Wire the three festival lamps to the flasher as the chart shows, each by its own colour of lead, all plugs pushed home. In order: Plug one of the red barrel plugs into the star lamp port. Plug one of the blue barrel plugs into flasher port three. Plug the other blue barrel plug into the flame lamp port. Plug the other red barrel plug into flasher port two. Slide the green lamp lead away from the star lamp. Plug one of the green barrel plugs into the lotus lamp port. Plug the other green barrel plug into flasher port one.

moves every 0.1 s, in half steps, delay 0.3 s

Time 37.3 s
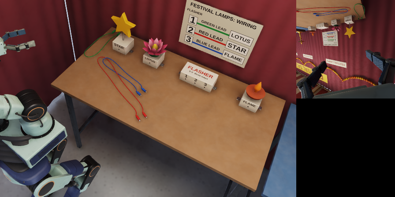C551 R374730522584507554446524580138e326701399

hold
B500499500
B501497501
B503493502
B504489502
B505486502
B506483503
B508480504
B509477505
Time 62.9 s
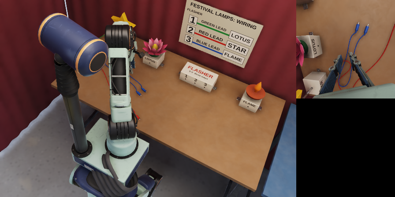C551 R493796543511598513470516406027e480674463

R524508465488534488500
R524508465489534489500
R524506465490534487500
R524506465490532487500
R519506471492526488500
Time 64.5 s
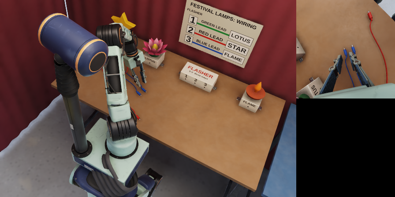C551 R507802522529594482424511436027e472679469

R506520496
R503510499
hold
R503508499501500498473
hold
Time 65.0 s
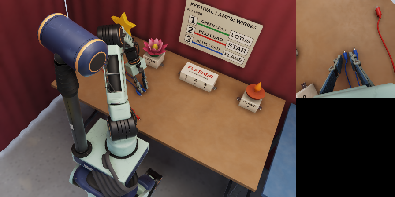C551 R510811521530594483426511434027e473682473

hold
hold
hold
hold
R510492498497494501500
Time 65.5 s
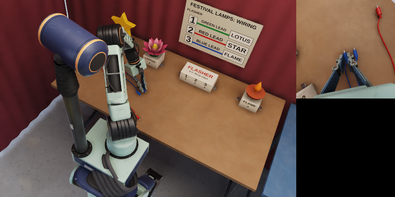C551 R510811521530594483426512434012e472682473

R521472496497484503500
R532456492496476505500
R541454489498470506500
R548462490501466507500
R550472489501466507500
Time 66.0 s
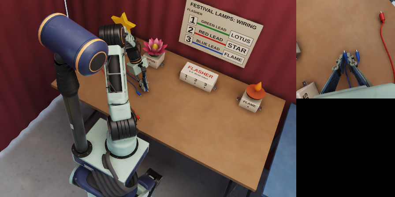C551 R512809520530594484430510430011e474681472

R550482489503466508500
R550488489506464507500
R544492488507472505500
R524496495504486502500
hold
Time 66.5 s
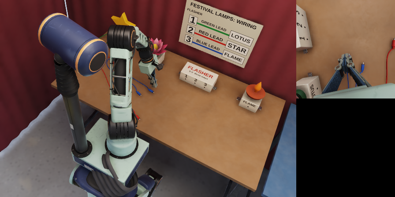C551 R526799517526596495457507410000e484673461

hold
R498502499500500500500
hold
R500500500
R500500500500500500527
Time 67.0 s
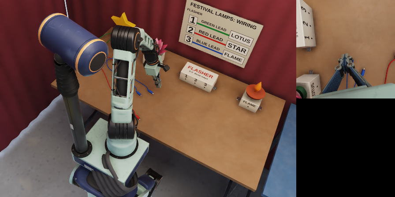C551 R530799516525597500466509406000e488671457

R493502501500506500500
R481504503499512497500
R472506505498520495500
R464508508499526493500
R459510509499530493500
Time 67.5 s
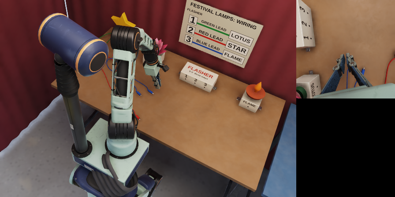C551 R529799517525597499463509407014e487671457

R459514509497532492500
R469522506497528492500
R480534502498520495500
R494538499500512496500
R505536498501504498500
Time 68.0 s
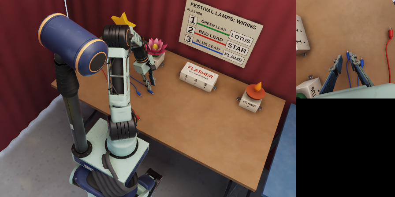C551 R519802519531595490442510420027e479675464

R509528495
R506520496
R503512499
R503508499500500500473
hold
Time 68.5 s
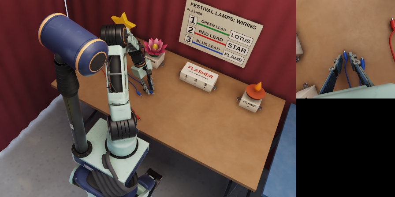C551 R519810518532594487436511424027e476680471

hold
hold
hold
hold
hold
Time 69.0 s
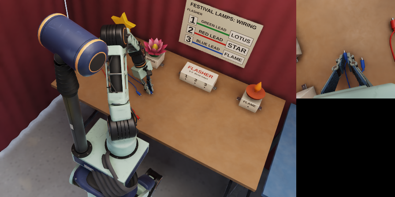C551 R519811518532594486436511424012e476680472

hold
R513482499499490502500
R528460497497480503500
R536452492498472506500
R543456490498466506500
R546468489499466506500
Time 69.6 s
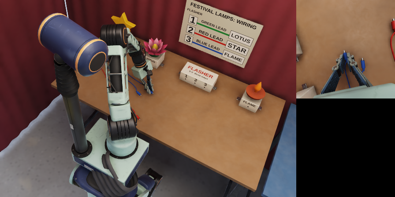C551 R520810518532594487438511422011e477679470

R550476491501466507500
R548486490506466507500
R550492489507464505500
R549498488507466505500
R550502491507466505500
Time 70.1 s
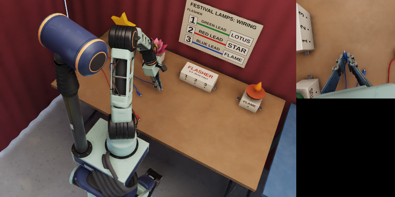C551 R532800515529596496463507407011e486672459

R550502489507466503500
R553502488508464501500
R553502488507464499500
R553502488505464498500
R552500490503464497500
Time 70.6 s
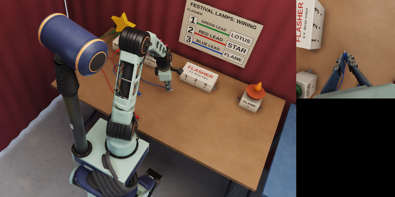C551 R545799513522597511495512401011e497669452

R555502489502464494500
R555502489501464494500
R554502486499464493500
R554504486499464493500
R553504488497464492500
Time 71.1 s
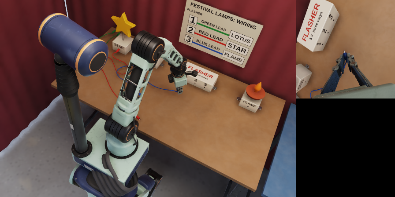C551 R560800510518596523529517406011e508669446

R554504491495464491500
R554506495495466491500
R553508503498466490500
R552512511496466489500
R551516524496466489500
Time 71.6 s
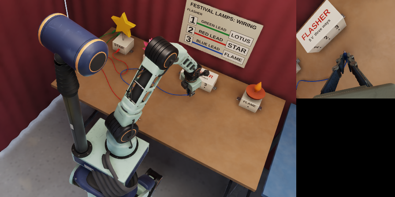C551 R575801507516595526560512421011e520672442

R548520536495468491500
R537518535497476492500
R523516532499484493500
R511508520500490496500
R506502507
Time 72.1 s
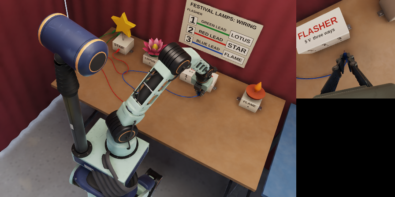C551 R589804511515595527583503444011e533680444

hold
hold
R503500508
R506498516
R507500514
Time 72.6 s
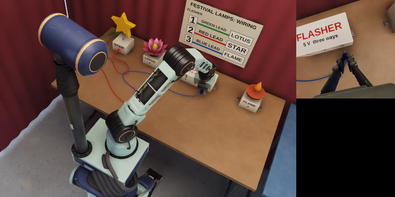C551 R592806516515595528587501451011e537683446

R504500511
R507498509
R507500509
R506500511
R508500512
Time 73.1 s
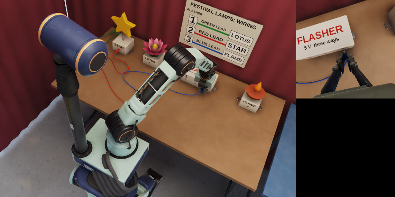C551 R593806518515595528587501451011e537684448

R509500515
R510500517
R512500518
R512502518
R511502515
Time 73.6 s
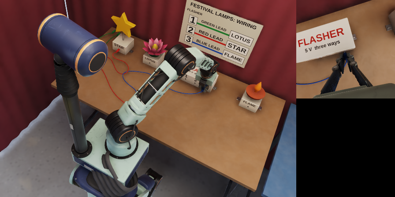C551 R594806521514595527587501451011e538686450

R508500512
R504500506
R502500501
R499500497
R498500495
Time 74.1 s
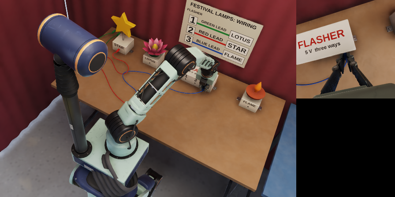C551 R595806522514595527587501451011e539687451

hold
hold
R498498495499500502515
hold
hold
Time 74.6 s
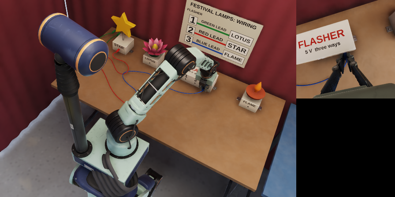C551 R595807522515595528587501451011e538686450

hold
R492490492500502500500
R479468478500504500500
R459452469501512503500
R436450471503522508500
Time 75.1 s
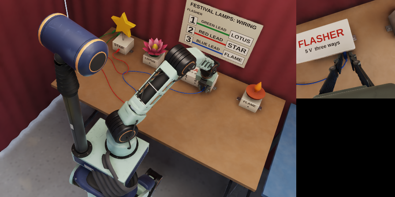C551 R595806521515595528587501451027e538686449

R424460478504530511500
R423476487504534511500
R427490497504536511500
R429496502503536512500
R432498501503534512500
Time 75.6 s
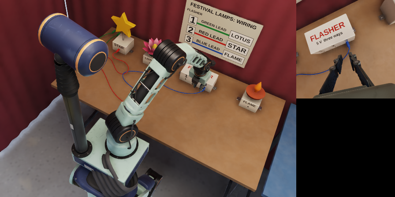C551 R584796515515595528580505441027e525675443

R432500501504534511500
R431500503502534510500
R429500504502536510500
R431500503501536509500
R430502501499536506500
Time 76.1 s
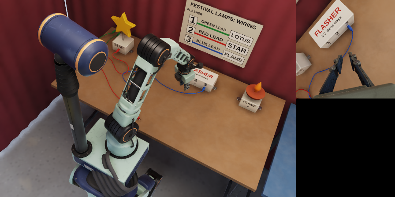C551 R562794514516595527552515416027e511669443

R432504501498536506500
R431504503498536504500
R432506501497536503500
R434506502496538500500
R434506502492538499500
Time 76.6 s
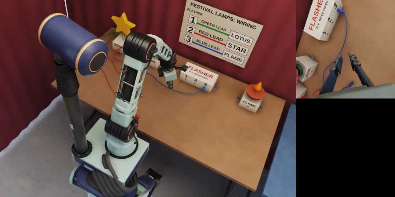C551 R545794514518596522523518404027e499667443

R434508502493536497500
R436510501493536495500
R436508501494536493500
R436508501494536493500e476512531
R435508500494536493500
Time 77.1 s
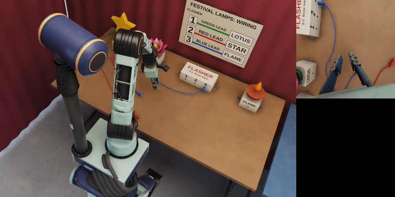C551 R525796514525596509486513402027e490667447

R436508501495536491500
R438508502496534489500
R447508501495528491500
R461506501496522494500
R477504499500514496500
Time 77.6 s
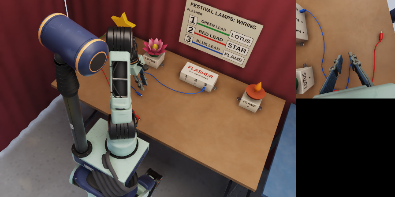C551 R507798514533594494454510412027e481670456

hold
R498500499
hold
hold
R510524498
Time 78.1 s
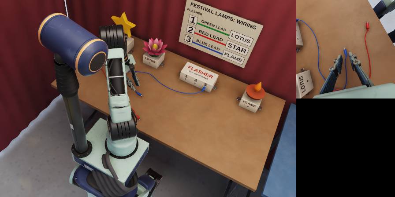C551 R498799514537592486440512421027e475674461

R519546495
R520550493
R518542494
R513530495
R508518497
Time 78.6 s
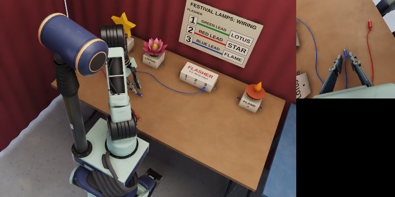C551 R500804514537592486440512421027e475675464

R503508499
R503506499500500500473
hold
hold
hold
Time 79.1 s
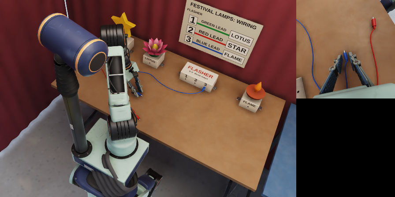C551 R503811513537592486440512421026e475678468

hold
hold
R512492498498496499500
R530472491495488502500
R553454483494482504500
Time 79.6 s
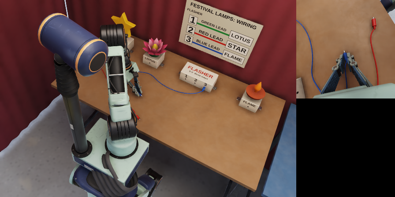C551 R503811513537592486440512421012e475678468

R572448479496476505500
R585456475495470507500
R592468472497468507500
R600482471499468506500
R600494469504468506500
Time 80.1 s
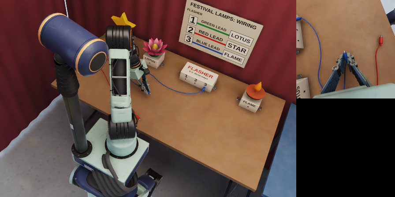C551 R514803510536592488451508413011e482672460

R602500470505466504500
R602500470505466504500
R602500470505468504500
R602502470506468502500
R601502472506468501500
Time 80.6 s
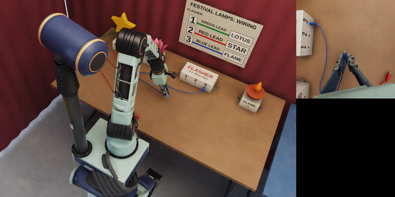C551 R543799501531595501483506402011e493667448

R602502470506466501500
R603502468504466500500
R604500466503468499500
R600502469502468496500
R600502469502468496500
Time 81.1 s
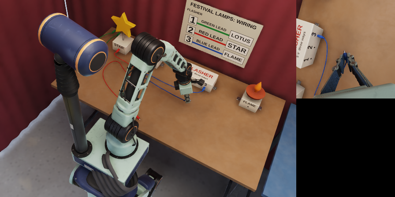C551 R568799494526596513510511401011e507668443

R603502468500468496500
R600502469501470494500
R603502468501468492500
R601502467501468494500e571542452
R601502467501470494500
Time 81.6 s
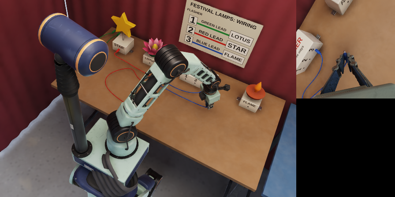C551 R599800485521595523542512410011e527674434

R603504468499470491500
R600504475499468491500
R595508486499468491500
R588514503500470489500
R575520523498470488500
